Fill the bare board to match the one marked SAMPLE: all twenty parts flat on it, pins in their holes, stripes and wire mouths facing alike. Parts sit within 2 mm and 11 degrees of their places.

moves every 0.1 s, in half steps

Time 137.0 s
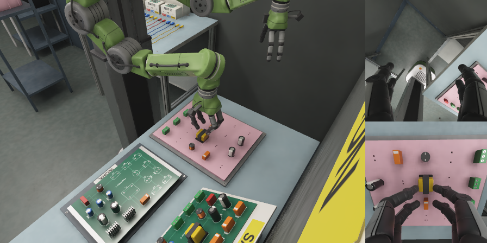C545 R514657400500600500422500563027t518478647i518521647m482521647r482479647e446605436 L581621471500600500495500400126t518574647i518426647m482426647r482574647e518586505

R496518498t500495500
R496520498
R497522500
hold
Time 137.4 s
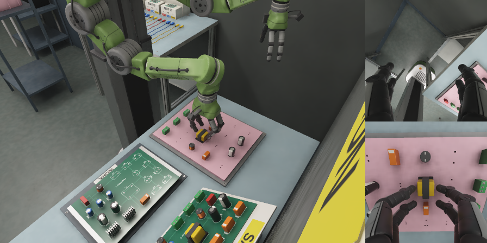C545 R514662400500600500422500563041t519472647i518528647m482528647r482471647e446606436 L581621471500600500495500400126t518574647i518426647m482426647r482574647e518586505

hold
R499500501
hold
Rt500503500i500496500m500497500r500503500
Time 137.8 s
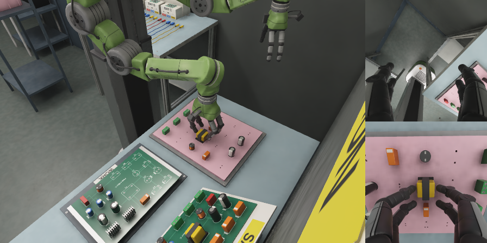C545 R514662400500600500422500563041t519471647i518528647m482529647r482471647e446606436 L581621471500600500495500400126t518574647i518426647m482426647r482574647e518586505

Rt500506500i500494500m500495500r500505500
hold
R497498500t500506500i500494500m500495500r500505500
Rt500500499i500499499m500495500r500505500
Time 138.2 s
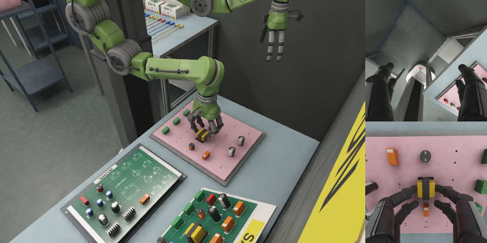C545 R514662400500600500422500563032t519476647i518524647m482524647r482476647e446606436 L581621471500600500495500400126t518574647i518426647m482426647r482574647e518586505

Ri500499499m500495500r500505500
Rt500500499m500495500r500505500
Rm500495500r500505500
Rt500499500i500499500m500495500r500505500
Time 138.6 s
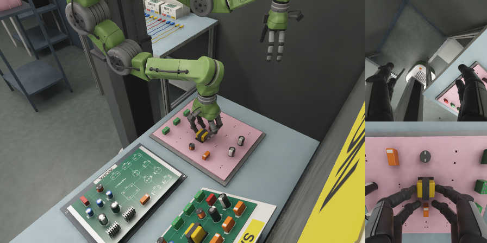C545 R514662400500600500422500563033t519475646i518525647m482518647r482482647e446606436 L581621471500600500495500400126t518574647i518426647m482426647r482574647e518586505

Rm500495500r500505500
Rm500495500r500505500
Rm500495500r500505500
Rm500495500r500505500
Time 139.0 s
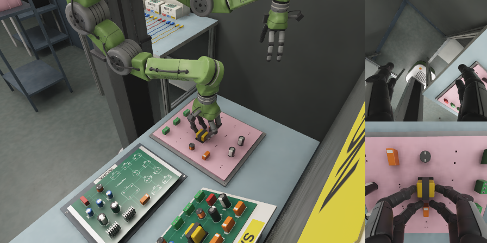C545 R514662400500600500422500563034t519474646i518525647m482512647r482487647e446606436 L581621471500600500495500400126t518574647i518426647m482426647r482574647e518586505

Rm500495500r500505500
Rm500495500r500505500
Rm500495500r500505500
Rt500506498i500490497m500492496r500509496
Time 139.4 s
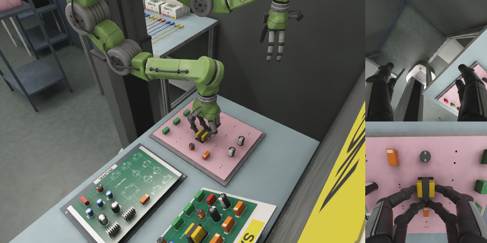C545 R514662400500600500422500563034t519474646i518525647m482508647r482492647e446606436 L581621471500600500495500400126t518574647i518426647m482426647r482574647e518586505

Rt500520493i500471488m500475484r500526484
Rt500532485i500456475m500461469r500539469
Rt500534483i500454471m500459466r500541465
Rt500534482i500454471m500459466r500541466
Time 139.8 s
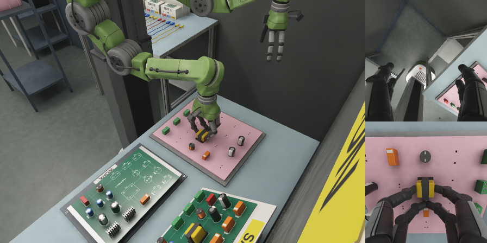C545 R514662400500600500422500563028t519477646i518521646m482505645r482496645e446606436 L581621470500600500495500400126t518574647i518426647m482426647r482574647e518586505

Rm500459467
Rt500533483
hold
hold
R499480501
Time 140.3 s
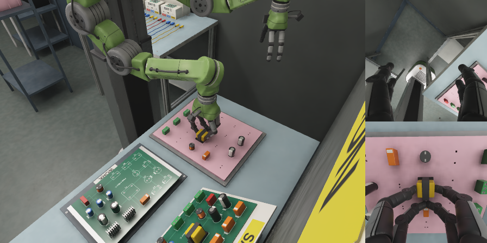C545 R514662400500600500422500563028t519478645i518521646m482505645r482496645e446606436 L581621471500600500495500400126t518574647i518426647m482426647r482574647e518586505

R496460498
R485446487
R470444474
R449456455
